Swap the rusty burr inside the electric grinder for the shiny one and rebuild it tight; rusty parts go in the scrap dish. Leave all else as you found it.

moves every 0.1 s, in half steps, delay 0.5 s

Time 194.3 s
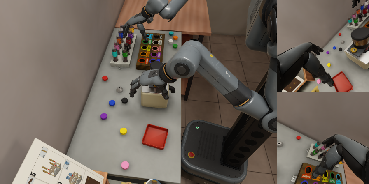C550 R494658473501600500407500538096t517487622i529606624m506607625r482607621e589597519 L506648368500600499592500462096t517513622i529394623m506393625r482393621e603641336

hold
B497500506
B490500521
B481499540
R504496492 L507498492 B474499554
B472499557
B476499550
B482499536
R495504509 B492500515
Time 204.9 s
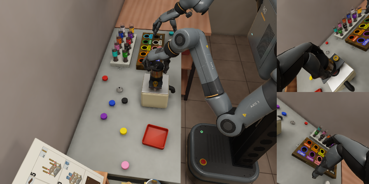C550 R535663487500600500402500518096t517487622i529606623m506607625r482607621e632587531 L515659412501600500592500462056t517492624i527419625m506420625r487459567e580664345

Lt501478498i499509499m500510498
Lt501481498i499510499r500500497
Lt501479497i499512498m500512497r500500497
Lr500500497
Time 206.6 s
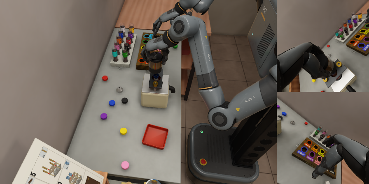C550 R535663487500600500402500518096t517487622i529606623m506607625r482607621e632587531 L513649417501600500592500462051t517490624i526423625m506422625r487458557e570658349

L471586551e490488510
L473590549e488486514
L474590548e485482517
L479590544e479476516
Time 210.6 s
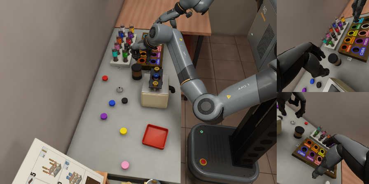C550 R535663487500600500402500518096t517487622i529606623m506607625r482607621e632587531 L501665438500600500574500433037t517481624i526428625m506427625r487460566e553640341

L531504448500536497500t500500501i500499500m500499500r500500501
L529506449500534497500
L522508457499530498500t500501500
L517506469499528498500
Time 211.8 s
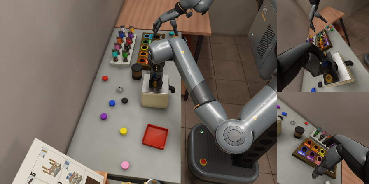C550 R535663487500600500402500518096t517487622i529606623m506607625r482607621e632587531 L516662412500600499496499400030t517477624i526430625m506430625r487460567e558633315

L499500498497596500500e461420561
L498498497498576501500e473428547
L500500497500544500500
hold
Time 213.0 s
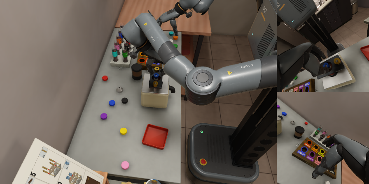C550 R535663487500600500402500518096t517487622i529606623m506607625r482607621e632587531 L516662411500600500400500502030t517477624i526430625m506430625r487460567e540612344

R501500502 L500504497500502500500
hold
Lt500497500i500502500m500503500
L500500500t500494500i500505500m500505500
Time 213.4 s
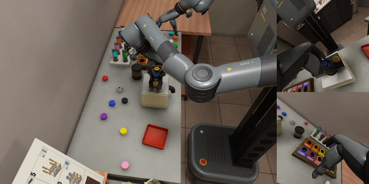C550 R535663487500600500402500518096t517487622i529606623m506607625r482607621e632587531 L516666413500600500400500502030t517477624i526430625m506430625r487460567e540610345

Lm500505500
Lt500495500i500505500m500505500
Lt500501500i500505500m500505500
Li500505500m500505500
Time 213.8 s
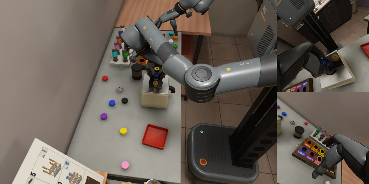C550 R535663487500600500402500518096t517487622i529606623m506607625r482607621e632587531 L516668412500600500400500503030t517477624i526430625m506430625r487460567e540611346

Lt500498500i500501500m500501500
Lt501488497i500503499m500503498r500500498
Lt502479494i500506497m500506496r500500497
Lt502475492i499510497m500509496
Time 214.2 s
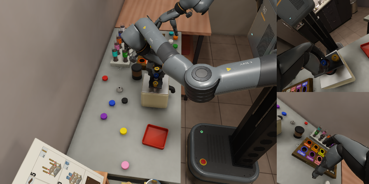C550 R535664487500600500402500518096t517487622i529606623m506607625r482607621e633587531 L516668412500600500400500503021t517472624i525435625m506435625r487460567e540611346

R499500498 Lt502477493i499510497m500509496r500500497
R500498497 Lm500510496r500500497
R502498499 Li499511496r500500497
Lr500500497
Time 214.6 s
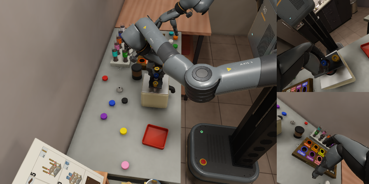C550 R535663487500600500402500518096t517487622i529606623m506607625r482607621e633587531 L516668412500600500400500503019t517473624i525437625m506438625r487460567e540611346

hold
L502498499500498500500t502478492r500499497
R501500502 L503498500500486500500
L503500500500472500500
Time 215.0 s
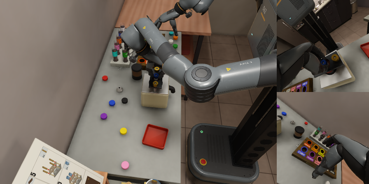C550 R535664487500600500402500518096t517487622i529606623m506607625r482607621e632587531 L515668412500600500400500503016t517470624i525437625m506438624r487460563e540611346

L503500500501456502500i499510497m500509496r500499498
L504500502501444502500
L504500505500426500500e513502439
L504500505500410500500
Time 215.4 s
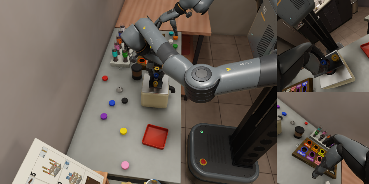C550 R535663487500600500402500518096t517487622i529606623m506607625r482607621e632587531 L516668412500600500400500501016t517470624i525438624m506438624r487459559e540611346

L504500505503404500500
L504502505503404500500e532494417
L502502506500404500500
L499502506500402500500
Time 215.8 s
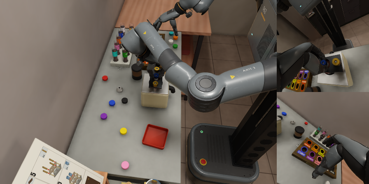C550 R535663487500600500402500518096t517487622i529606623m506607625r482607621e632587531 L516668412499600499406499465016t516470623i525438624m506438624r487458557e541612338

L499504506501404502500
L499502506501408502500t505477493i499508497r500499500e533510454
L498502504501408502500e529532469
L498502504501408502500
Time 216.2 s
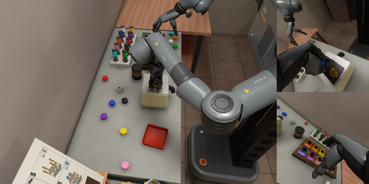C550 R535663487500600500402500518096t517487622i529606623m506607625r482607621e632587531 L516668412500600499452499412016t515471623i525439624m506439624r487458556e547612321

L498502504501406502500
L498502504500404503500
L498502504500402503500
L497502502500402503500
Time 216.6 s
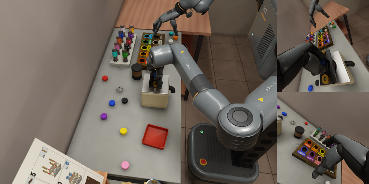C550 R535663487500600500402500518096t517487622i529606623m506607625r482607621e632587531 L516668413501600499520499402016t516471623i525439624m506439624r486458556e553610309

L497502502498402501500
L497500502498404501500e472532578
L498500501498416501500
L497500500497432502500
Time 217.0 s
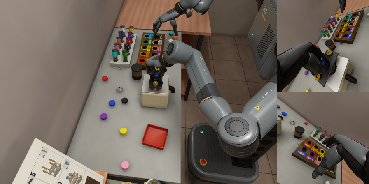C550 R535663487500600500402500518096t517487622i529606623m506607625r482607621e632587531 L516668413501600500579499438016t516471624i525438624m506438624r486457556e556620308

R499500498 L498500501497460502500
hold
L497500500497496500500
R500500500
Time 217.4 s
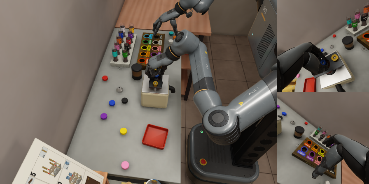C550 R535663487500600500402500518096t517487622i529606623m506607625r482607621e632587531 L515668413501600501600499504016t516470624i525438624m506438624r486457556e553630321

hold
Lt504481494m500508497
L497500500500506500500t502492498i500504499m500503499
L497500500500510500500t500501500i500499500m500499500e499488488
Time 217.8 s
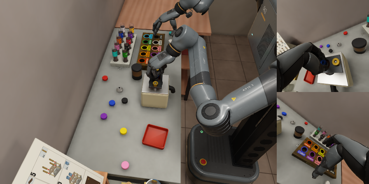C550 R535663487500600500402500518096t517487622i529606623m506607625r482607621e632587531 L516668413500600501596500528016t516470624i525438624m506438624r486457556e551633330

L498500501500510500500t500501500
L498498501498506501500t500501500i500498500m500498500
L498496501498522501500t500501500i500498500m500498500
L500496500500546500500t500502500i500497500m500497500
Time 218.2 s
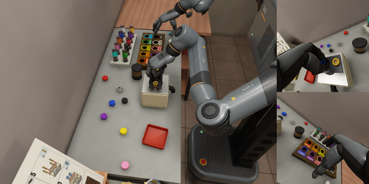C550 R535663487500600500402500518096t517487622i529606623m506607625r482607621e632587531 L515668413501600500596499529016t516470624i525438624m506438624r486457556e551634331

L500496497500574500500i500499500
L500496497499596498500t500501499
L500496497500608497500e523444422
L502496499502612499500
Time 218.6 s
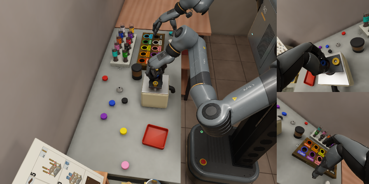C550 R535663487500600500402500518096t517487622i529606623m506607625r482607621e632587531 L515668413500600500598500521021t516473624i525436624m506436624r486457556e551632329

L500496500503606500500i500499500r500501503
L500496500502598499500r500502506e497436477
R501500502 L500498500500592497500r500503507
L500498500502592499500i500499500m500499500r500501506
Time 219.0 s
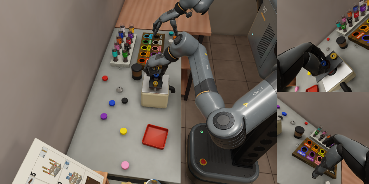C550 R535663487500600500402500518096t517487622i529606623m506607625r482607621e632587531 L515667413501600499593499463024t516475623i525434624m506433624r486457556e554626317

L500498500502592499500t500499500r500500504
L500496500502598499500r500500503
L503496500500604497500
L503498500500608497500
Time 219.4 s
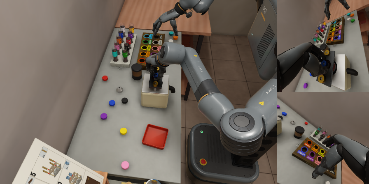C550 R535664487500600500402500518096t517487622i529606623m506607625r482607621e632587531 L516666413500600499541499409025t516475623i525434624m506433624r487459560e556613307

L501498502499612498500e460508592
L502500499499612498500
L502500499499610498500e469486597
L502502499497592500500t500500501
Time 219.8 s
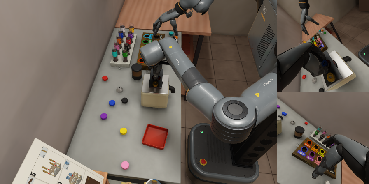C550 R535663487500600500402500518096t517487622i529606623m506607625r482607621e633587531 L516666413499600499472499404025t516474623i525433624m506432624r487460566e550608313

L500500500497572500500t500501500i500501500m500502500
L500506497497548500500t500501500i500504500m500505500
R499498498 L500510497497526500500
Li500504500m500505500
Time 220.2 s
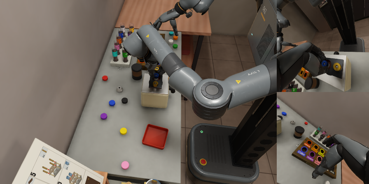C550 R535663487500600500402500518096t517487622i529606623m506607625r482607621e632587531 L516666413499600501411500455025t516474623i525433624m506432624r487460566e543611331

Li500504500m500505500
Li500504500m500505500
Li500499500m500501500
L499500498500498500500t501493499i500502499m500502498r500500499
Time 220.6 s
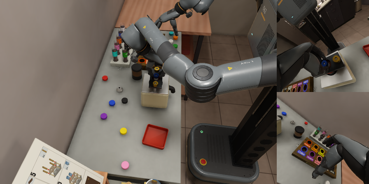C550 R535664487500600500402500518096t517487622i529606623m506607625r482607621e632587531 L516667413500600500400500500024t516475623i525435624m506435624r487460566e540609344

L497502500500472500500t502486497i500505498m500505497r500500497e503496478
L498502501501440502500
L500500500501414502500r500500497
L502500499500398500500t501488497i499507498m500507497r500500497e523502409
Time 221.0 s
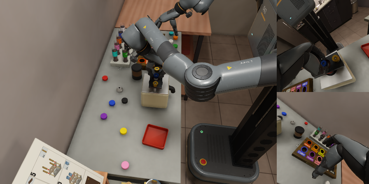C550 R535663487500600500402500518096t517487622i529606623m506607625r482607621e632587531 L516668412500600500400500502020t516476623i525438625m506439625r487460566e540610346

L501502502500390500500t501486496i499508498m500508497r500500497
R501500502 L501502502501390502500t501485496r500500497
L500502500503394500500r500500497e536480416
L497504500501396502500t502484496
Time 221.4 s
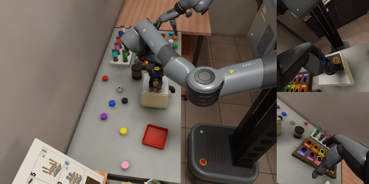C550 R535663487500600500402500518096t517487622i529606623m506607625r482607621e632587531 L516668413499600499404499473017t517473623i525438624m506439624r487460564e540609341

L497504500500402500500
L500504500500408500500r500499498e531508455
L500502500501412502500e529544469
L500502500501410502500
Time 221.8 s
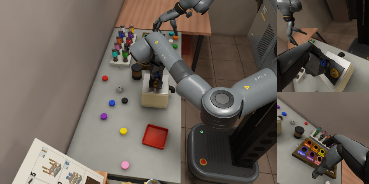C550 R535663487500600500402500518096t517487622i529606623m506607625r482607621e632587531 L516667413499600499453499412017t516473623i525439624m506440624r487460560e546609321

R499500498 L500502500501408502500r500498499
L500502500500402503500
L500502500500394503500
L497502500498390501500
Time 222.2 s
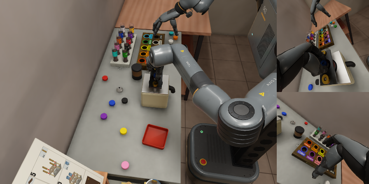C550 R535663487500600500402500518096t517487622i529606623m506607625r482607621e632587531 L515668413501600499522498403017t516472623i525439624m506440624r487459558e553606309

R501500502 L498500501498390501500t502487496m500506497
L500500500498400501500t501494499i500503499m500503499
L500500500498416501500t500501500i500499500m500499500e481534580
L500498500497446502500m500499500
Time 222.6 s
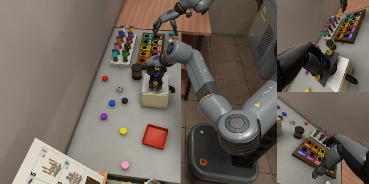C550 R535663487500600500402500518096t517487622i529606623m506607625r482607621e632587531 L515668413501600500580499440016t516472623i525439624m506440624r486457556e556617308

L500496500t500501500i500498500m500498500
L500496500497518500500t501501500i500497500m500498500
L500496500499552498500t501501500
L502496499499580498500
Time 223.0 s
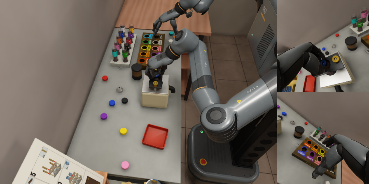C550 R535663487500600500402500518096t517487622i529606623m506607625r482607621e633587531 L515668412501600502599499513018t516473623i525439624m506439624r486457556e552629323

R500498497 L502496499500600500500e522450414
L502496499502608499500t500499500i500498500m500497500r500501504
R499500498 L502496499502612499500r500501505
L503496500502610499500t500498500m500497500r500501505
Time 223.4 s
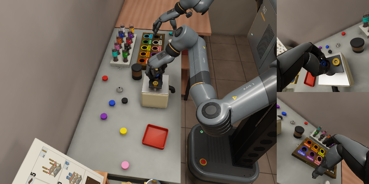C550 R535664488500600500402500518096t517487622i529606623m506607625r482607621e633587531 L515667413500600500599499517022t516475623i525436624m506436625r486457556e550630328

L503498500502608499500i500499500r500501505e496422478
R501500502 L500498500502600499500r500501505e478404504
L497498500502590499500r500501504
L497498500500586500500
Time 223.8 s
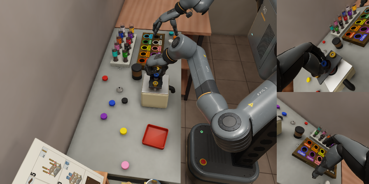C550 R535663487500600500402500518096t517487622i529606623m506607625r482607621e633587531 L515666413501600499585499447024t516475623i525434625m506435625r487458558e554621312

L500498500500590500500
L503496500500596497500
L503498500500602497500e463518572
L501498502500608497500
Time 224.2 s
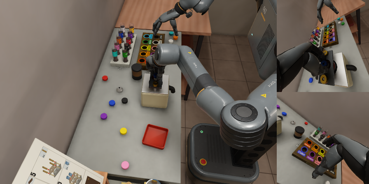C550 R535663487500600500402500518096t517487622i529606623m506607625r482607621e632587531 L515666413500600499524499403025t516474623i525433625m506433625r487459565e554605307

L500498500499612498500r500500501
L502502499499610498500e469502600
L502502499497598500500
L500502497497580500500i500501500m500502500
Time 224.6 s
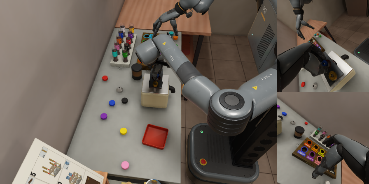C550 R535663487500600500402500518096t517487622i529606623m506607625r482607621e632587531 L516666413499600499458499409025t516474623i525433625m506433625r487460566e548605316

L500504497497554500500i500505500m500505500
L500508497497528500500m500505500
R499500498 L500508500498512501500i500505500m500505500
L499504498i500505500m500505500
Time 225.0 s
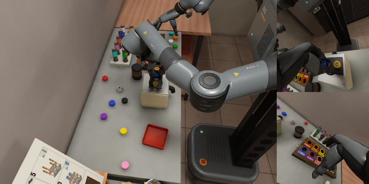C550 R535664487500600500402500518096t517487622i529606623m506607625r482607621e632587531 L516666413500600501405500468025t516474623i525433625m506433625r487460567e541607335

Li500501500m500501500
Lt501494499i500503499m500503498r500500499
L499500498500498500500t502487497i500505498m500505497r500500497
L500500500500474500500t502481495i499508497m500508496
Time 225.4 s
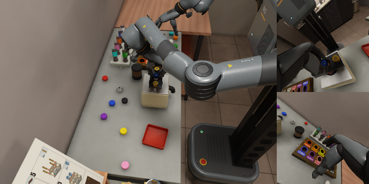C550 R535663487500600500402500518096t517487622i529606623m506607625r482607621e633587531 L516667412500600500400500502021t516474623i525437625m506437625r487460567e539607345

L500500500500444500500t502483495i499508497r500500497
L500500500500418500500t502483495i499509497m500509496r500500497e513500432
R502498499 L501500502501400502500r500500497
L501502502501392502500r500500497e527492405
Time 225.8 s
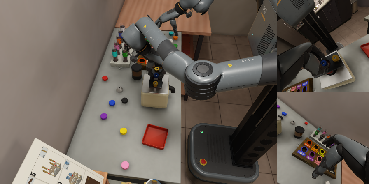C550 R535663487500600500402500518096t517487622i529606623m506607625r482607621e632587531 L516667412499600500400499502018t517473623i525438625m506438625r487460566e539608345

R501500502 L501502502503390500500m500509497r500500497
L500502503503394500500
L498502501500396500500m500508497r500499497e536472426
L498504501500402500500
